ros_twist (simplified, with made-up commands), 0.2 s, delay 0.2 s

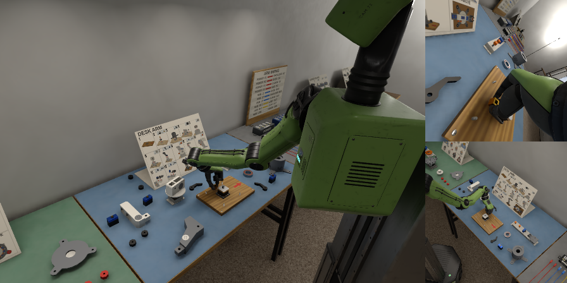R 340 -508 51, -22 16 -96, -57 -82 -1, 4, tips 15 32 124, 16 59 125, 6 44 66, -10 41 59. Base. Camera 296 510 826, 6 -88 -46, -99 -10 6

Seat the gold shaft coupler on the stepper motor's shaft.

twist: {linear: {x: 0.126, y: 0.018, z: 0.092}, angular: {x: 0.19, y: -0.12, z: 0.70}}
gripper: {position: 0.000}
thumb: {thumb_x: 0.000, thumb_y: 0.000, thumb_z: 0.000}
index: {index_x: 0.000, index_y: 0.000, index_z: 0.000}
middle: {middle_x: 0.000, middle_y: 0.000, middle_z: 0.000}
ring: {ring_x: 0.000, ring_y: 0.000, ring_z: 0.000}
cmd_vel: {linear: {x: 0.000, y: 0.000}, angular: {z: 0.00}}
